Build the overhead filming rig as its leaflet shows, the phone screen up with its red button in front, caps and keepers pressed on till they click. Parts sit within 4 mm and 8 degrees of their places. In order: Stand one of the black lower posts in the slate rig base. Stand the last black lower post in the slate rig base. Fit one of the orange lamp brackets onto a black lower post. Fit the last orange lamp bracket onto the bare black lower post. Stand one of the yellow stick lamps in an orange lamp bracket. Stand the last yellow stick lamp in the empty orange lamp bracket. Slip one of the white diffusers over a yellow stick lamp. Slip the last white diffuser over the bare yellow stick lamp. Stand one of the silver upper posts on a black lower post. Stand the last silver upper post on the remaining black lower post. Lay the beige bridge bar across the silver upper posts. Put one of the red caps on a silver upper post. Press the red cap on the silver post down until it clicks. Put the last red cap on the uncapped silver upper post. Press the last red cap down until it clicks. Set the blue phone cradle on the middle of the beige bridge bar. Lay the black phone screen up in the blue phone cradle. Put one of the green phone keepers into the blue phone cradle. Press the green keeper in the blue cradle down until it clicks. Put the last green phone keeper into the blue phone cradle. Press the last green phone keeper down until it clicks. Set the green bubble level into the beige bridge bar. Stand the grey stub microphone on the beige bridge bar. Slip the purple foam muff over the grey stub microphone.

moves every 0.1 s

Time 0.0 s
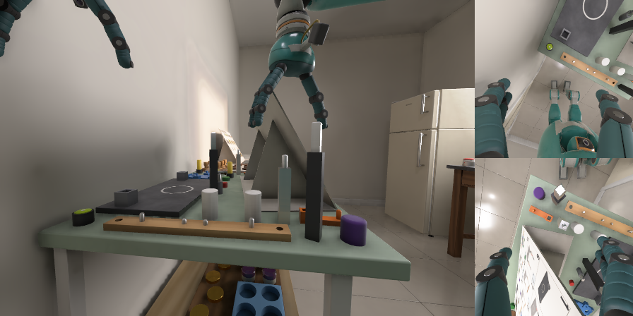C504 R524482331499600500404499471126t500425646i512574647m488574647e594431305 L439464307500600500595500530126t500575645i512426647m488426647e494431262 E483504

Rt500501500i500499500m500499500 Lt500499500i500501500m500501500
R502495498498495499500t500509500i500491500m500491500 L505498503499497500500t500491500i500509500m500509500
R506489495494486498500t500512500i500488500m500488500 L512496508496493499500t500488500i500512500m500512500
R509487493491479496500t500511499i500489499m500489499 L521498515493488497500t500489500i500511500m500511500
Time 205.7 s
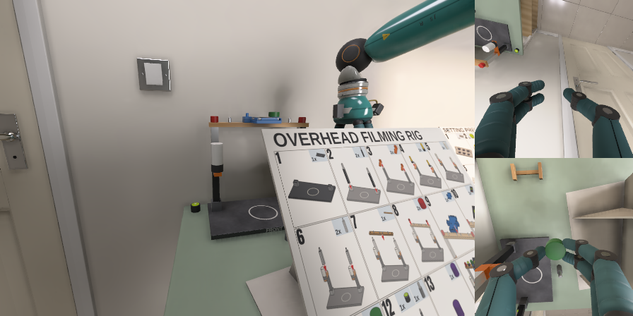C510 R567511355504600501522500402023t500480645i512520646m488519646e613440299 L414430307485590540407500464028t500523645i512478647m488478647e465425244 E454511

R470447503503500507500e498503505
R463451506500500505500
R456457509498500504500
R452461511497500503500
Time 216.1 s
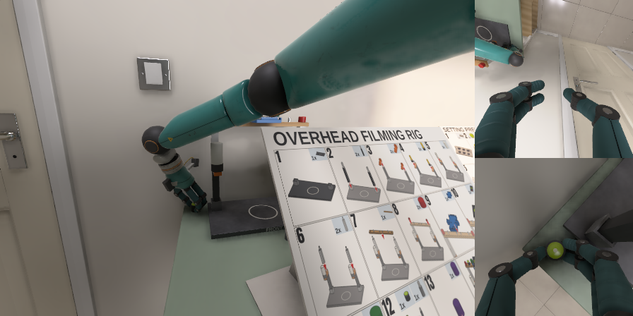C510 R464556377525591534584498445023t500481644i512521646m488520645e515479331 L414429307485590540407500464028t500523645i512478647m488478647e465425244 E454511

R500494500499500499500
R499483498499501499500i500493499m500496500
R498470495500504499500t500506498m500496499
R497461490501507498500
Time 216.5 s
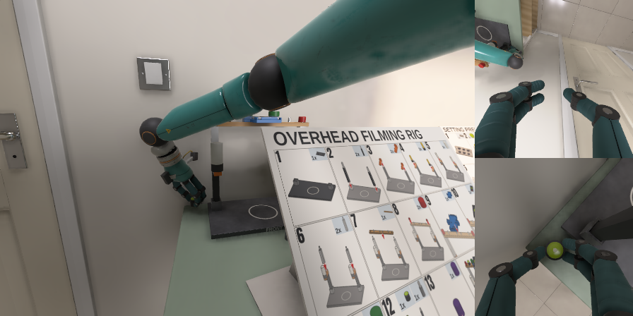C510 R463549376527590533582497443023t500480644i512521646m488519646e515476332 L414429307485590540407500464028t500523645i512478647m488478647e465424244 E454511

R496453486501508497500
R495446484501509496500t500508498i500492498m500495499
R497442482501508497500t500509497i500491497m500494498
R499440481502505499500t500510497i500490497m500493498
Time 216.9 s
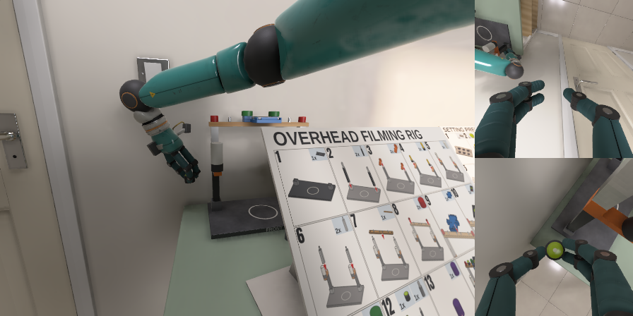C510 R462527369534589531575494434022t500480644i512520646m488519646e513464331 L414429307485590540407500464028t500523645i512478647m488478647e465425244 E454511

R503440483502503501500t500511497
R506439485502502503500m500493498e515459500
R511439488501502505500e520454499
R516440492500504506500e525454497
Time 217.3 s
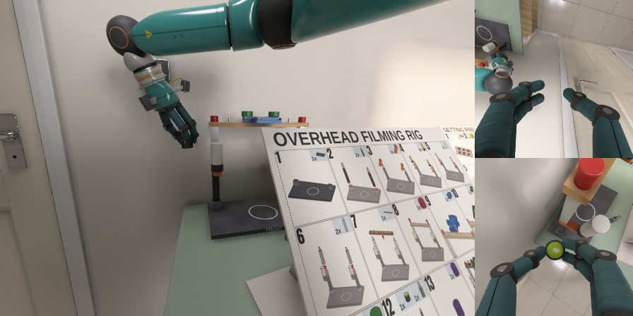C510 R464500362531589533573500431022t500481645i512520646m488519646e520447332 L414430307485590540407500464028t500523645i512478647m488478647e465425244 E454511

R522444498499505506500e530459496
R529448504499505506500t500510496e533468498
R535458511499506504500t500508497i500492497m500494498e534475498
R539473516500508501500t500507498i500493498m500495499e529481498
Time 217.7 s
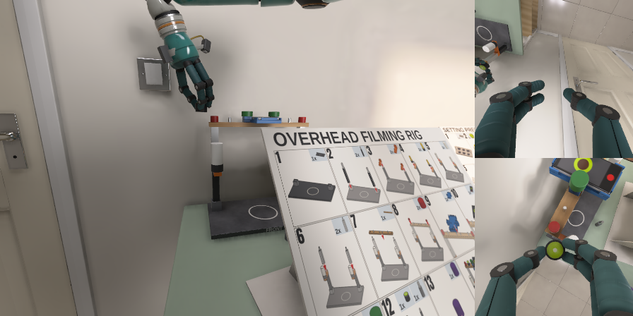C510 R476478363525592530567506426022t500480645i512520646m488519646e534433331 L414430307485590540407500464028t500523645i512478647m488478647e465425245 E454511

R537487519501511498500e521491500
R531501519500515496500e509496500
R523511516499516496500e501499500
R514513510500512497500e498501501
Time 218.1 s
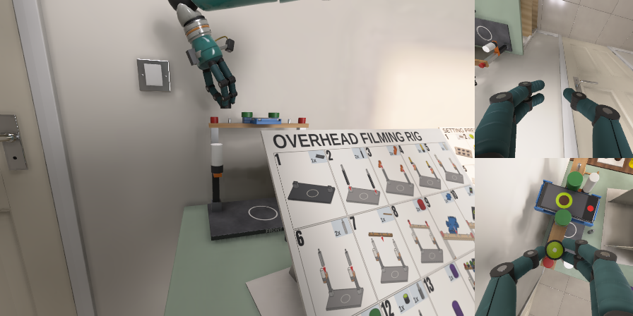C510 R490478371534591524551503414023t500480645i512520646m488519646e540431330 L414430307485590540407500464028t500523645i512478647m488478647e465425244 E454511

R507513505500507498500
hold
R500500500501501500500
hold
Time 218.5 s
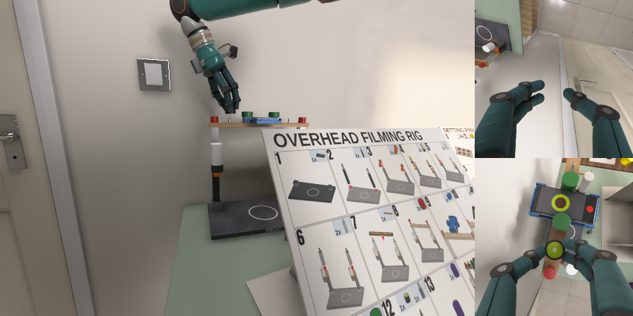C510 R492481372537590522545503411023t500480645i512520646m488519646e539431331 L414430307485590540407500464028t500523645i512478647m488478647e465425244 E454511

R500500500
R500501501499500501500
R500502500499500504500
R500503500499500505500
